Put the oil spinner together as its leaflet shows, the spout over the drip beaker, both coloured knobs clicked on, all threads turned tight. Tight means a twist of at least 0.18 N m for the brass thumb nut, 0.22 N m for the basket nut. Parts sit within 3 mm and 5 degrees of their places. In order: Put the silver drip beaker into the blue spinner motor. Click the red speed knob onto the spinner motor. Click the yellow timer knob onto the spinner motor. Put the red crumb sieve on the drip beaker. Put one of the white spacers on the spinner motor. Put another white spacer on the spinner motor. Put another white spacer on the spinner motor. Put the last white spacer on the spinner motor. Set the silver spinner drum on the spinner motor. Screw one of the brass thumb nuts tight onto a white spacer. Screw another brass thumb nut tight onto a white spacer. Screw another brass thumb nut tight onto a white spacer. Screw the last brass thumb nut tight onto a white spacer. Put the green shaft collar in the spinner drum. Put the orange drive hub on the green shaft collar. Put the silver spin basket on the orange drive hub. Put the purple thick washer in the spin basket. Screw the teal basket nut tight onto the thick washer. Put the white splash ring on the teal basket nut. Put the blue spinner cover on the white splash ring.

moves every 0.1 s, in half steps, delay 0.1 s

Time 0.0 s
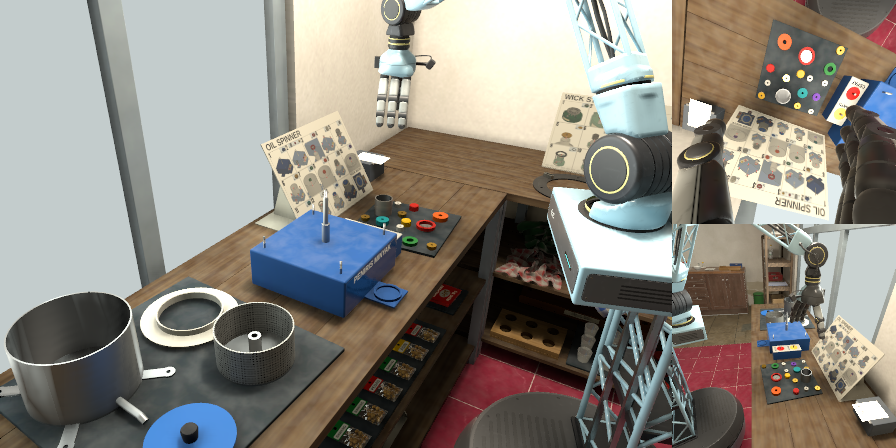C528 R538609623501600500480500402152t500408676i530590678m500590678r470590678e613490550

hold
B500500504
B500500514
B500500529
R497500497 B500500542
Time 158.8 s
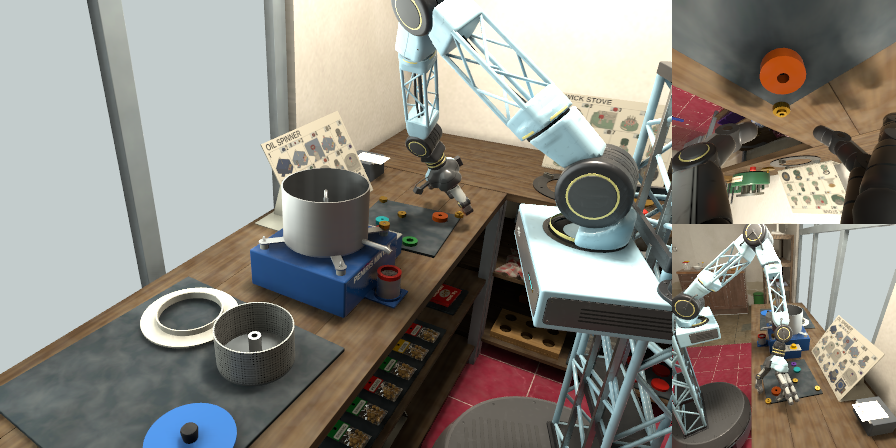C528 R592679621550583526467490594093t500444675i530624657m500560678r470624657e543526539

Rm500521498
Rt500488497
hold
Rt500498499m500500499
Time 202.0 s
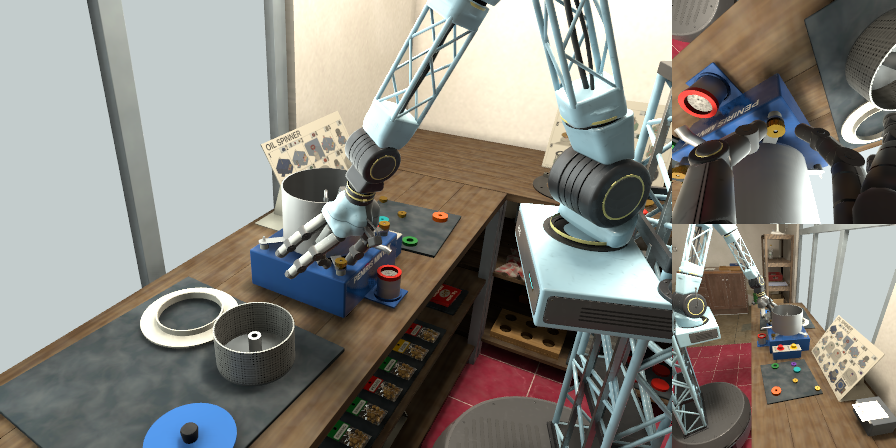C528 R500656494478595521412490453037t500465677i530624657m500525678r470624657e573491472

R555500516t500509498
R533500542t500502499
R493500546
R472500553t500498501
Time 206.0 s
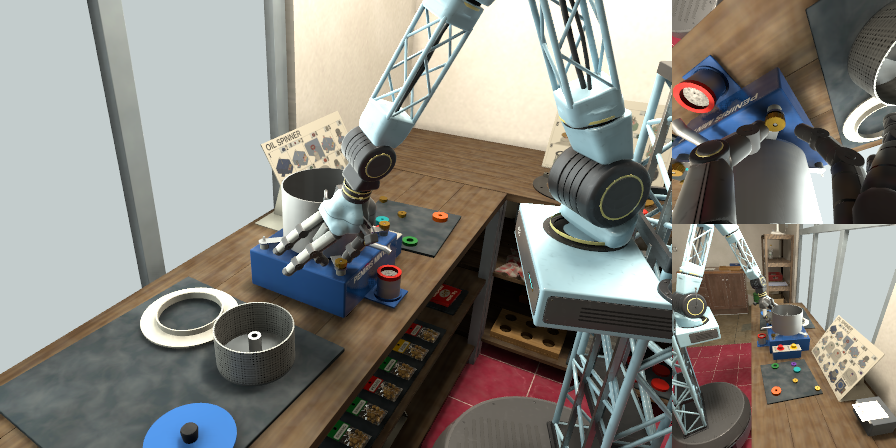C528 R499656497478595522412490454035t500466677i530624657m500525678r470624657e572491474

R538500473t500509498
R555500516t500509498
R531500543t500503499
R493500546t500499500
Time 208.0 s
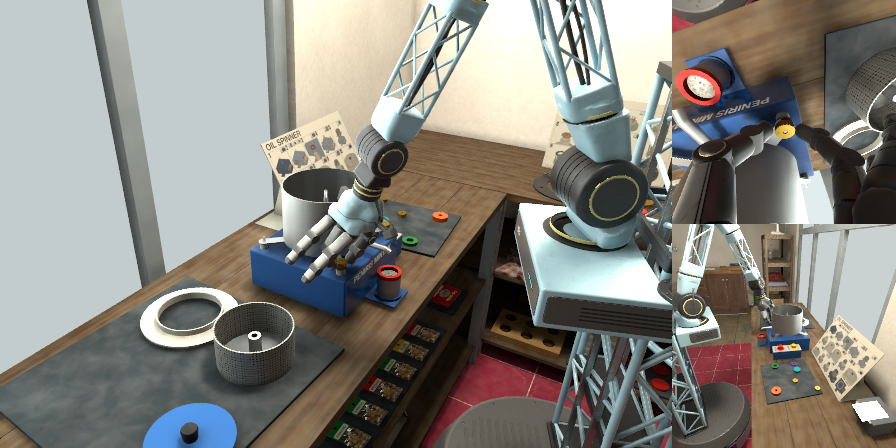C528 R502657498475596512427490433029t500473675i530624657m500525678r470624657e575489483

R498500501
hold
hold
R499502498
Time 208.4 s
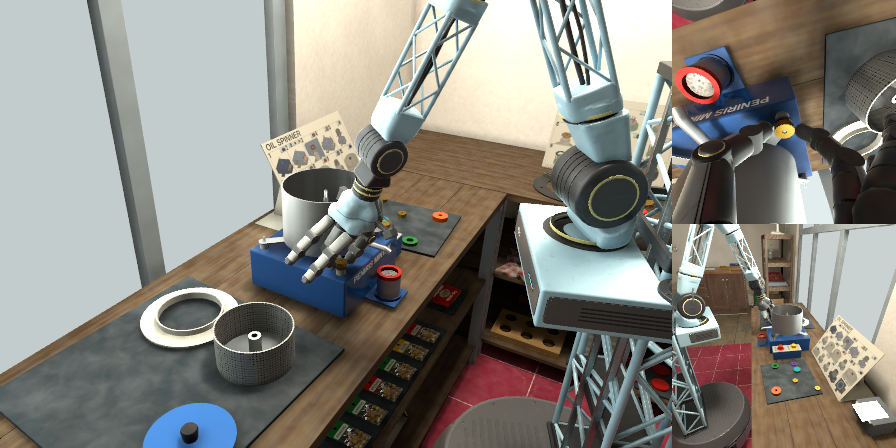C528 R502657498475596512427490432030t500472675i530624657m500525678r470624657e575489484

Rt500501500m500498500
Rt500504500m500495500
Rt500508500
R500500500t500509500m500495500
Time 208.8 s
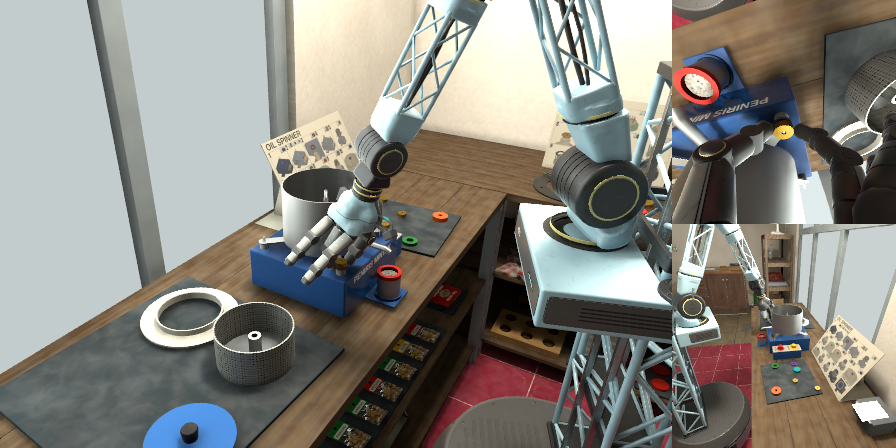C528 R502658498475596512427490432024t500475676i530624657m500522678r470624657e574489484

Rt500503499m500493498
Rt500512495i500496504m500477491r500496504
Rt500521490i500493506m500464482r500493506
Rt500525488i500493506m500460478r500493506
R502500499500502500500t500527488i500492506m500460478r500492506e501500491
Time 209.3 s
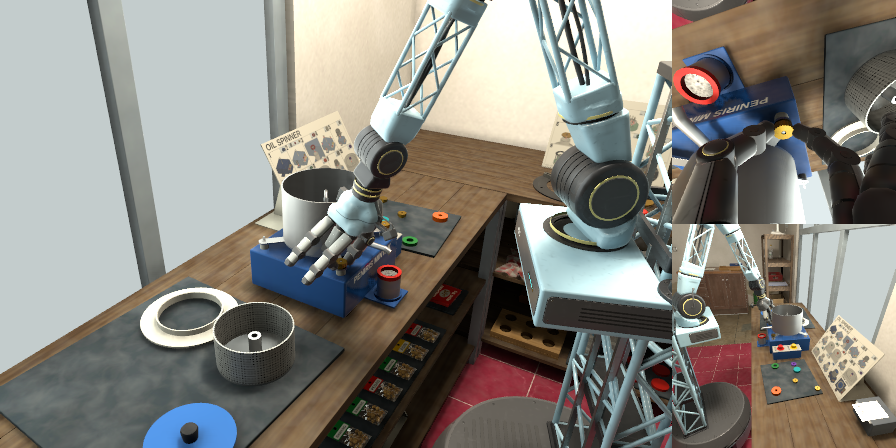C528 R502658498475596512427490432020t500477675i530620661m500520678r470620661e574489484

R500498500500512500500i500492506r500492506e500502478
R499498498500522500500t500526489i500492506r500492506
R499498498500528500500i500492505r500492505
R499498498500530500500i500492505m500460479r500492505
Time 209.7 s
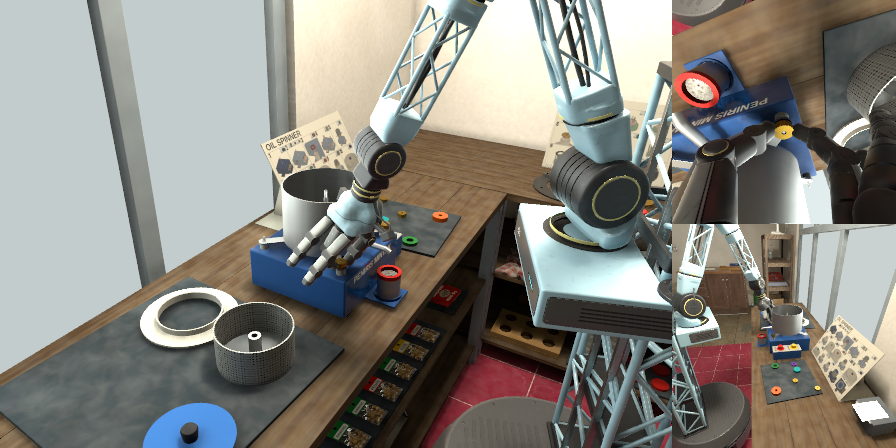C528 R502658498476596514422490438020t500477675i530612667m500520678r470612667e574490480

R499500498500530500500i500492505r500492505
R501498497500528500500i500492505r500492505
R502498499500518500500i500493504r500493504
hold
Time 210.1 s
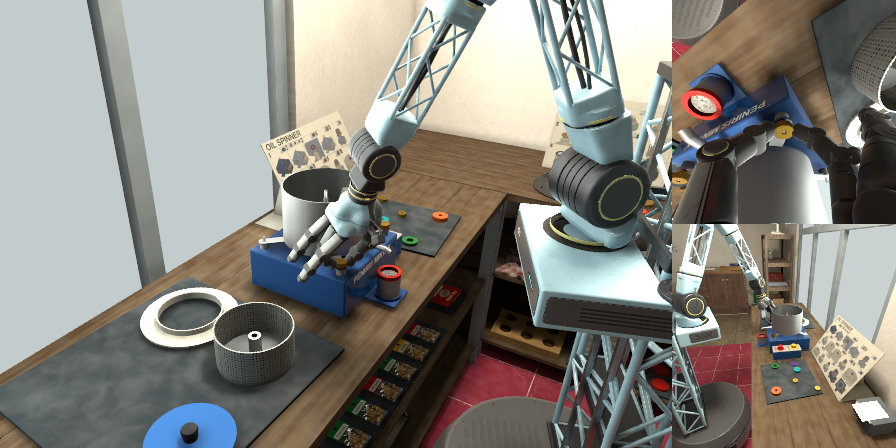C528 R502658498480596519411490456020t500477675i530603673m500520678r470603673e573491475

hold
R501500497500516500500
R501500497500530500500
R501498497500536500500
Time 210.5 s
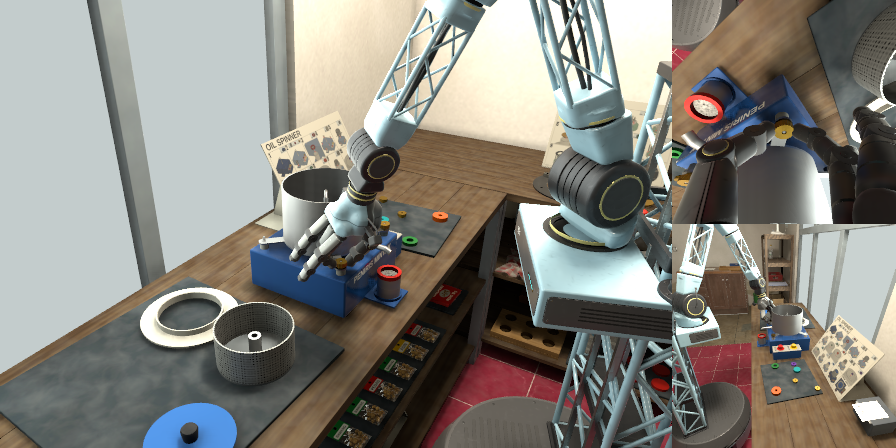C528 R502658498481596520408490462020t500477675i530598675m500520678r470598675e572491473

R500498496500534500500
R501500497500522500500
hold
hold
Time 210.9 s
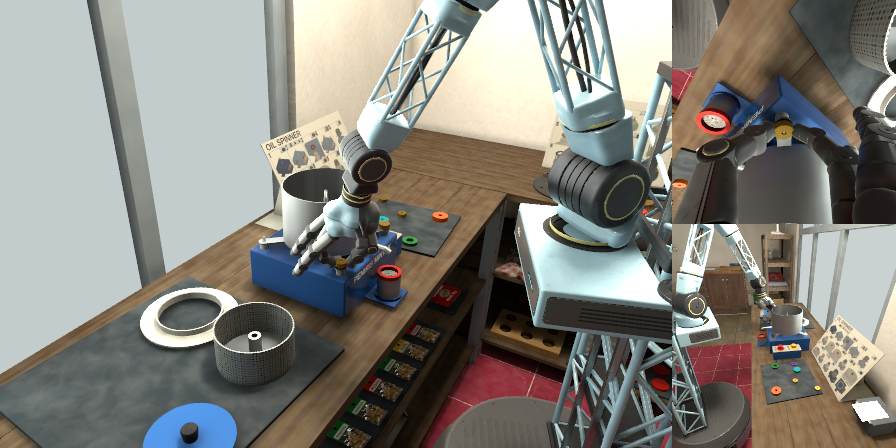C528 R502658498486596524402490482019t500477675i530598675m500520678r470598675e571492468

R502500499500512500500
R501500497500524500500
R501500497500530500500
R502500499500528500500
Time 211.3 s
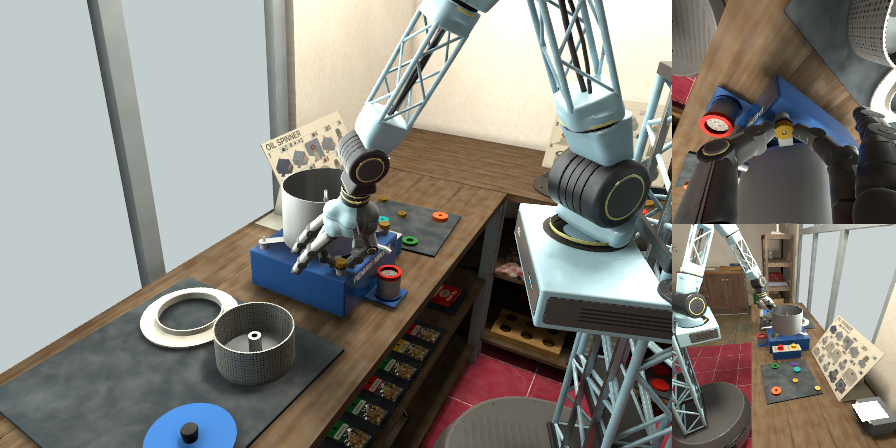C528 R502658498488596525401490491019t500478675i530598675m500520678r470598675e570493467

R502500499500518500500
hold
hold
R502500499500494500500t500519492i500499500m500469486r500499500
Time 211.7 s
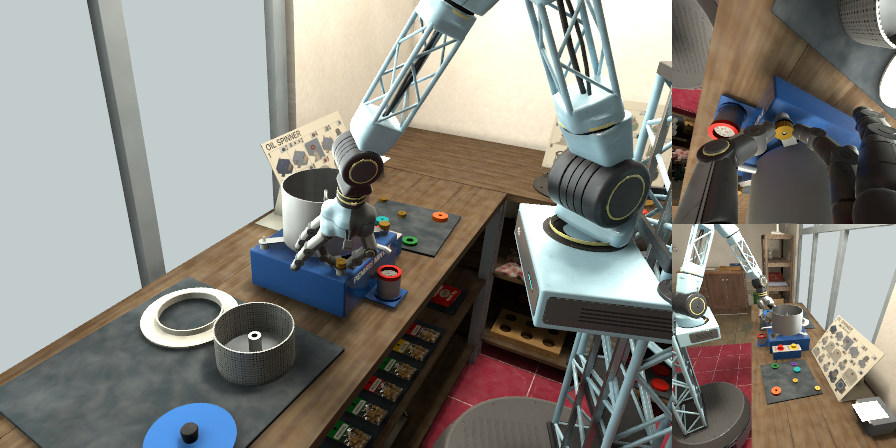C528 R502658498491596527401490503019t500478675i530598675m500520678r470598675e569494465

R501500497500486500500t500507498m500489497
Rt500499500i500501500m500500501r500501500
R500500500498492501500i500501500m500500499r500501500
R500500500500474500500m500500499
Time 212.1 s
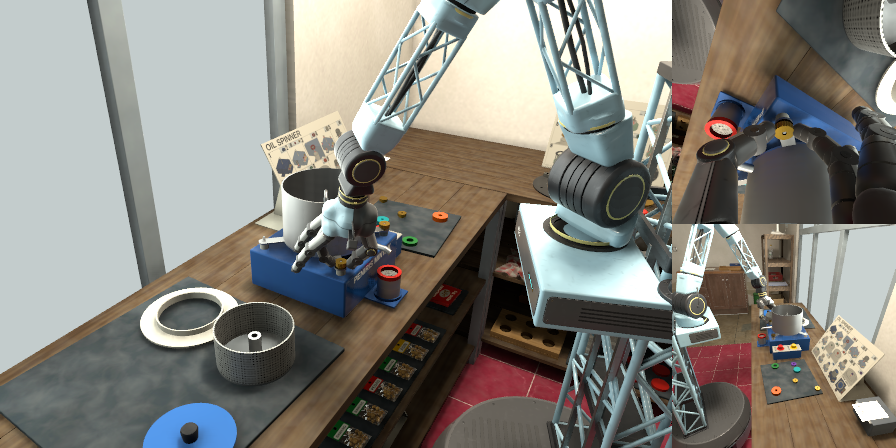C528 R502658497489596526401490497022t500476676i530598675m500522679r470599675e570493466

R503500501500450500500t500499500m500500499
R504500500500438500500t500498500m500502500
R502498504500436500500t500496500m500503500
R502498504500440500500
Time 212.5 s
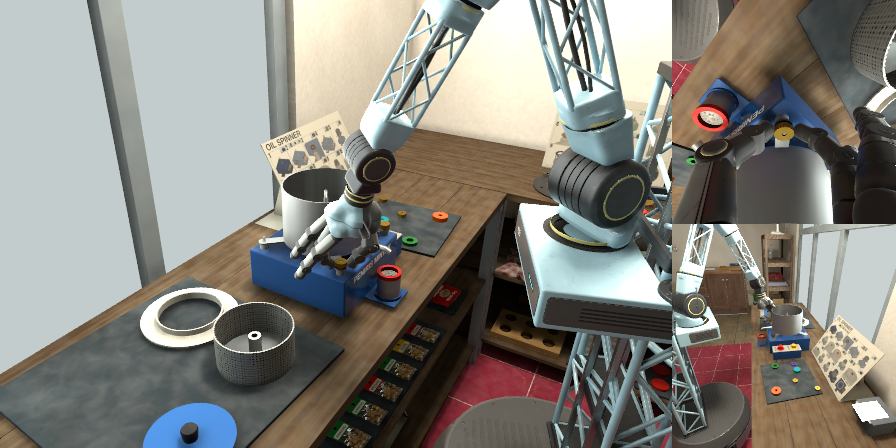C528 R502658497481596520408490461026t500474676i530598675m500523678r470598675e573491474

R502500504498444501500i500502499r500502499e512490549
R503500503498462501500t500499500i500513492m500501500r500513492
R501500502498484501500i500519488m500501500r500515491
Ri500519487r500515490
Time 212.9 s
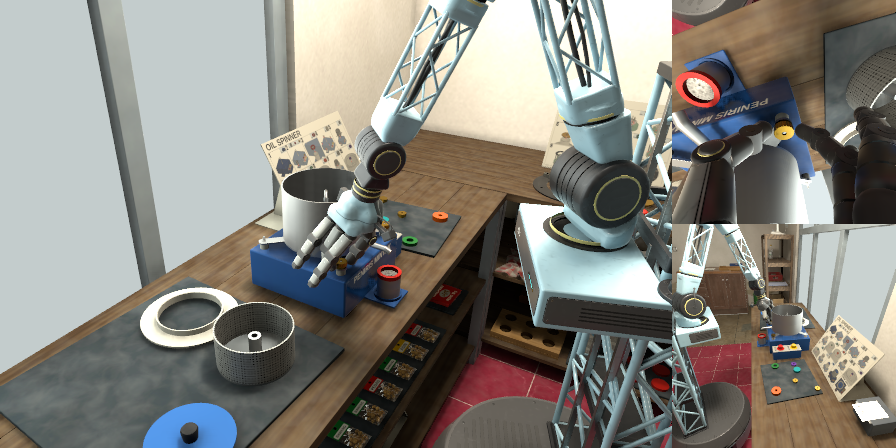C528 R502658497475596513427490433031t500471676i530605672m500526678r470605672e574489481

R500500500500500500500i500512491r500513490
Ri500508493r500511491
Ri500505495r500509493
R500500500i500504496
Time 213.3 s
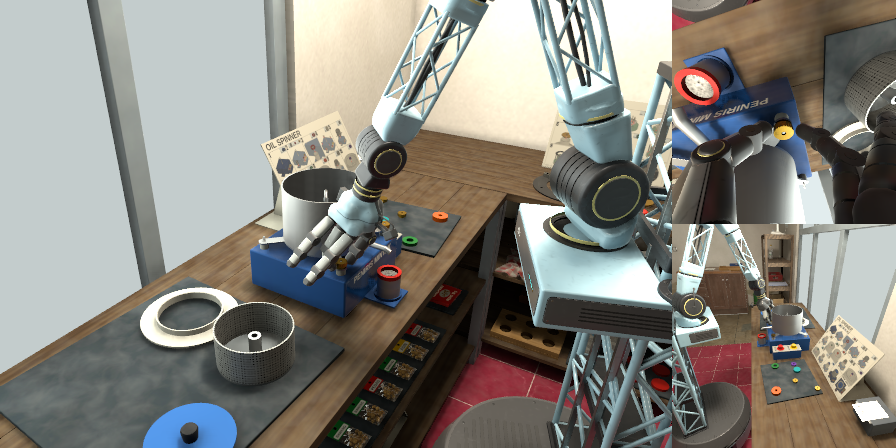C528 R502658497475596512427490432032t500471676i530620661m500526678r470619661e574489481

hold
Rm500499500
Rt500504500m500496500
Rt500507500m500492500
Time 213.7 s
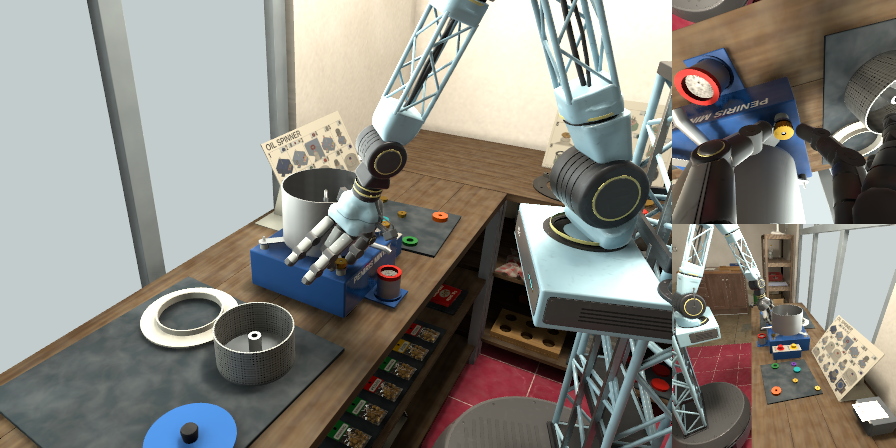C528 R502658497475596512427490432030t500472676i530624657m500525678r470625657e574489481

Rt500510500m500495500
Rt500501500m500495500
Rt500506498i500499502m500488496r500499501
Rt500516493i500495504m500473488r500496504
Rt500526488i500493506m500461479r500492507
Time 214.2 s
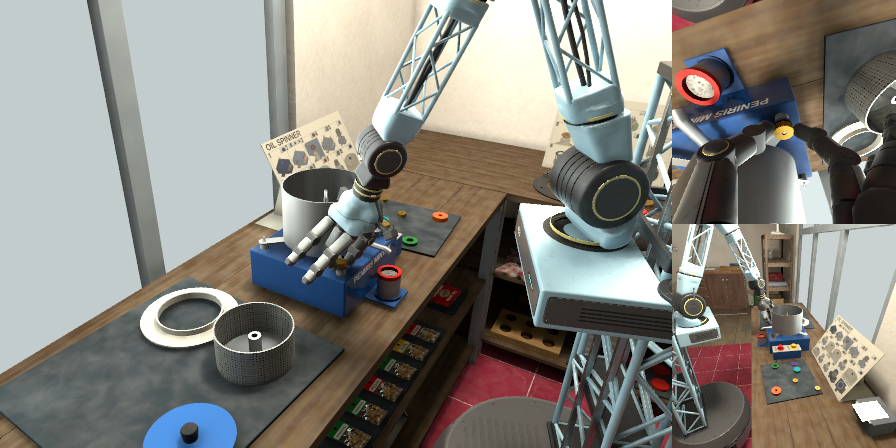C528 R502658497475596512427490432023t500475676i530624657m500522679r470625657e574489481

Rt500526488i500492506m500461479r500491507
R498500501500506500500t500527488i500492506m500460478r500492506
R498498501500516500500i500492506r500492506
R498498501500522500500i500492505r500492505
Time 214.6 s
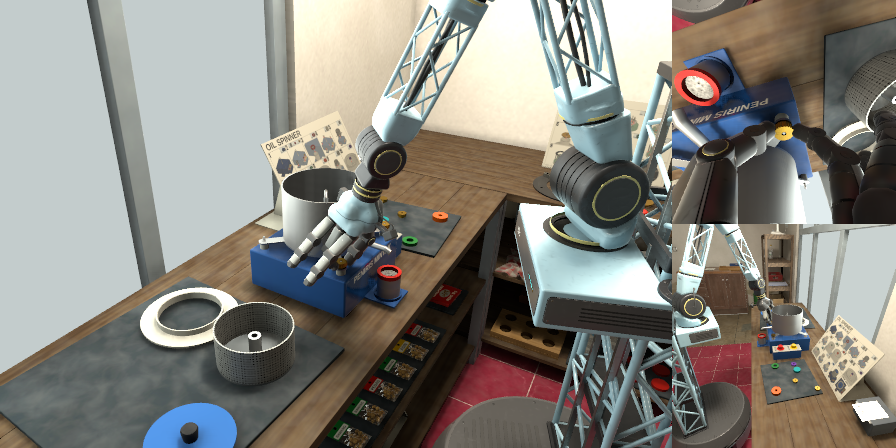C528 R502658497476596513426490434020t500477675i530616664m500520678r470615665e574490480

R499498498500524500500i500492505r500492505
R500498500500516500500i500492505m500460479r500493504
Ri500492505r500493504
R500498500501502502500i500492505r500493504
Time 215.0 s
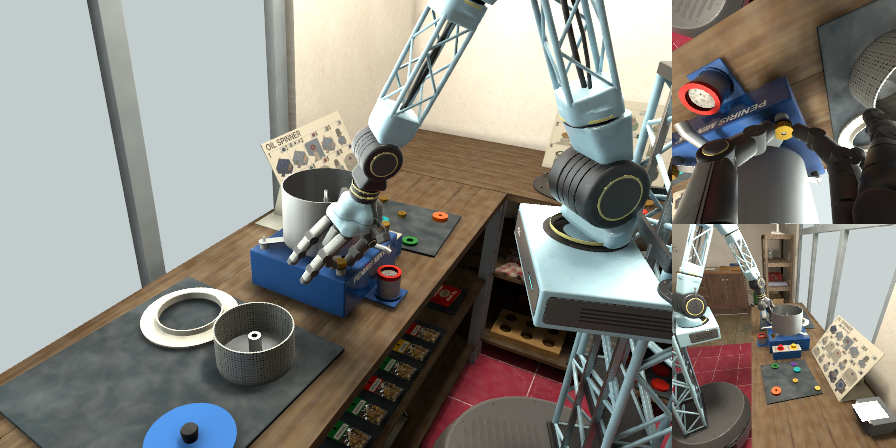C528 R502658497478596516417490445019t500477675i530606670m500520678r470606671e573490476

Ri500492504r500494503
hold
Ri500496502r500497501
R500498500500510500500r500497501
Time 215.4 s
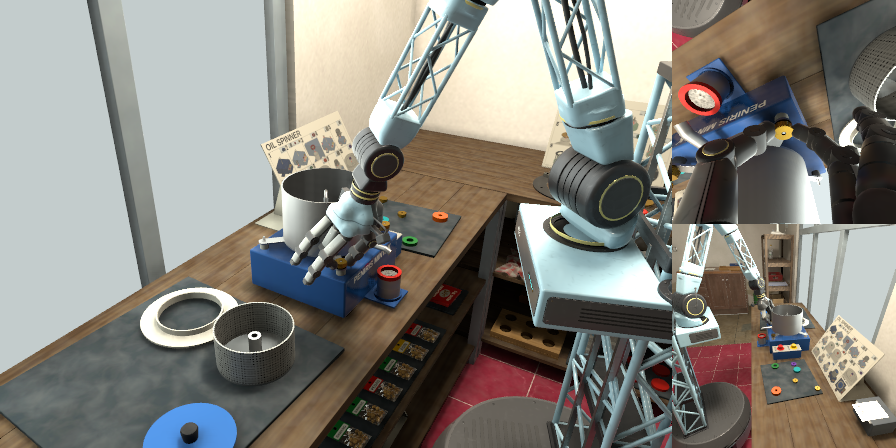C528 R502658498477596517417490446019t500477675i530597675m500520678r470599675e573490475

R500498500500520500500
R500498500500526500500
R500500500498528501500
R500500500500530500500
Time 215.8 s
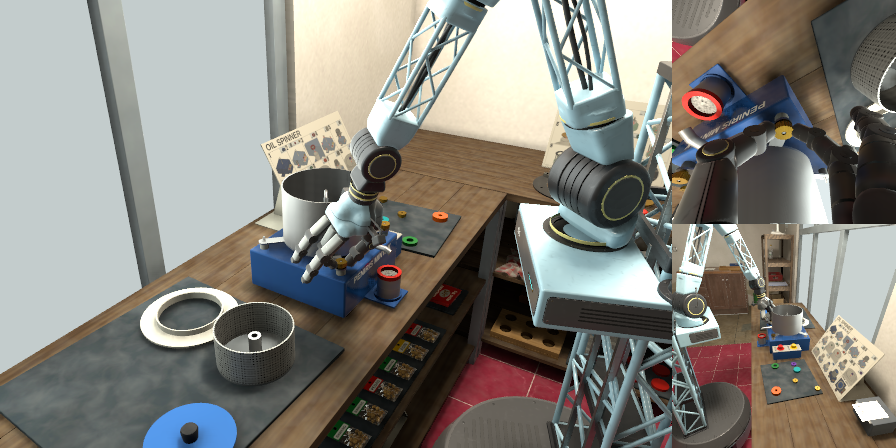C528 R502658498480596520410490458019t500477675i530595676m500520678r470596676e572491471

R500498500500528500500
R500500500500520500500
hold
R500498500500504500500
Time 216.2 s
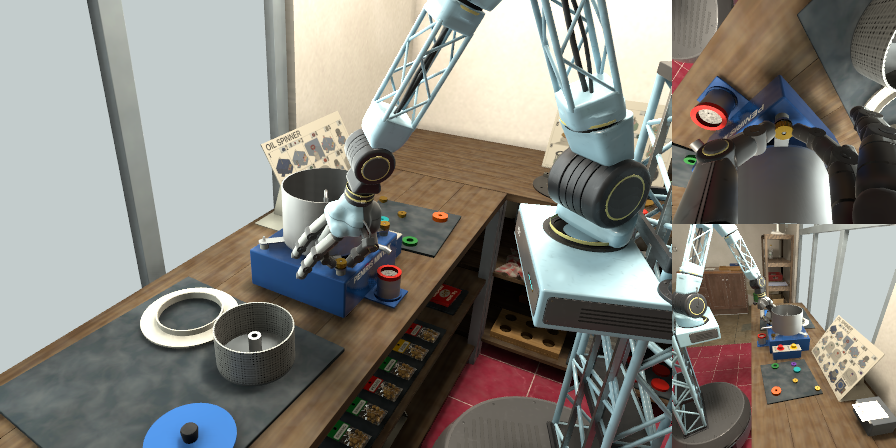C528 R502658498483596522404490472019t500477675i530595676m500520678r470596676e571492468

hold
Rt500524490i500499500m500464482r500499500
R502500499500498500500t500511496m500483493
R502500499502494499500t500499500i500501500m500499500r500501500
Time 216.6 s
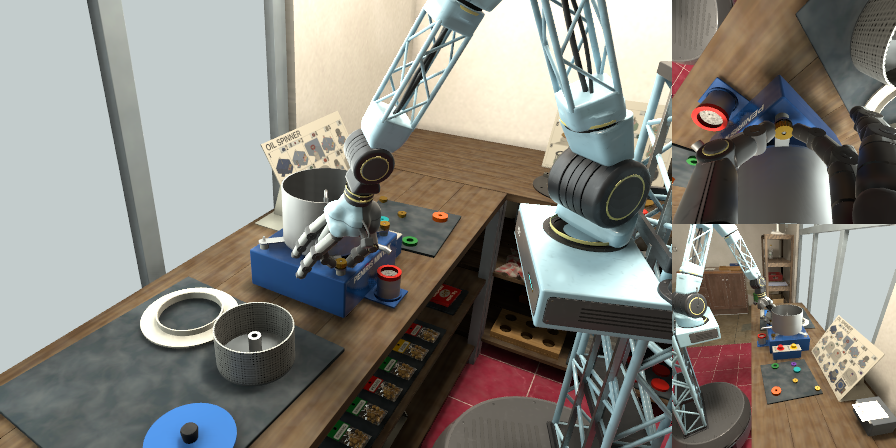C528 R502658497483596522404490473019t500477675i530594677m500520678r470595676e571492467

R501500502501494497500i500501500m500501500r500501500
Rt500499500
R501500502t500499500
Rt500498500m500501500
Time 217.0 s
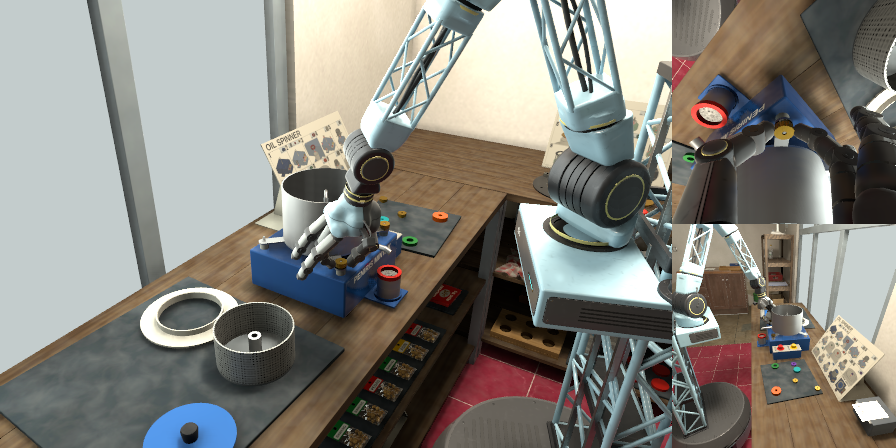C528 R502658498484596522405491469024t500475675i530596676m500523678r470596676e571492468

Rt500495500i500505497m500505500r500505497
Rt500495500i500516491m500505499r500516491
Ri500517490r500517490
R500494500t500499500i500518488m500501500r500516490
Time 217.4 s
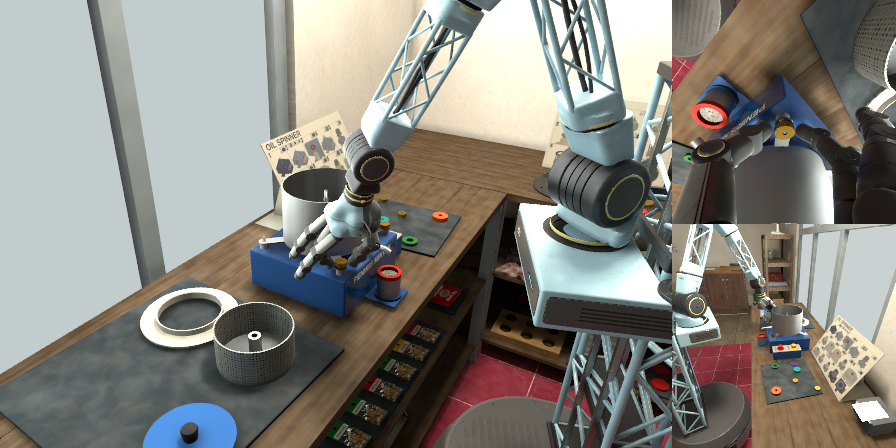C528 R502658498484596522405491470032t500471675i530605671m500527678r470605671e571492468

R500472500t500499500i500515489m500501500r500514490
R502444499i500511491r500511491
R510416498498502501500i500507494r500508494
R519398499498504501500
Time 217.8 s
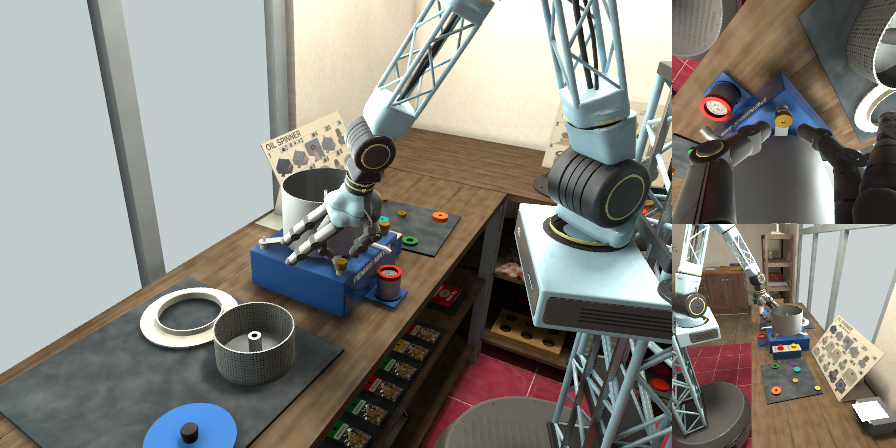C528 R503647497484596522405491470035t500470676i530622659m500528678r470622659e582487472

R534394508498506501500
R543400521499508498500i500501499
R552410541497510499500
R557420563497510499500
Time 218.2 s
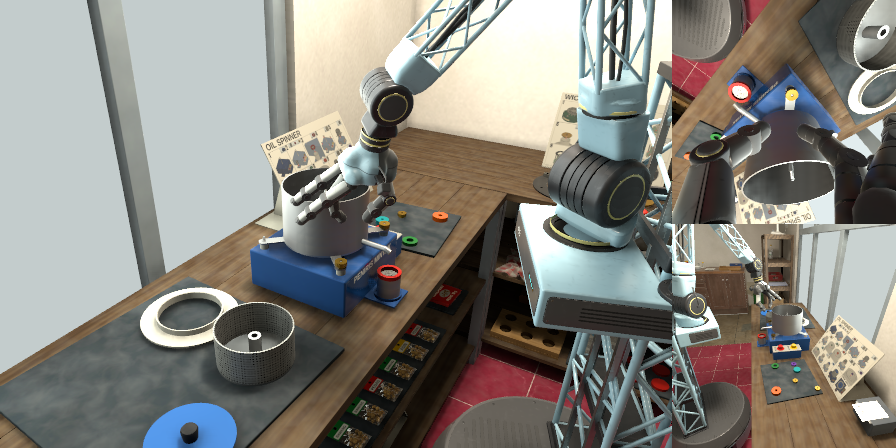C528 R511626502484596521404489476035t500470676i530624657m500528678r470625657e607480483

R557434584497512497500
R555448598497514497500
R549466610497516497500
R548480619497516497500
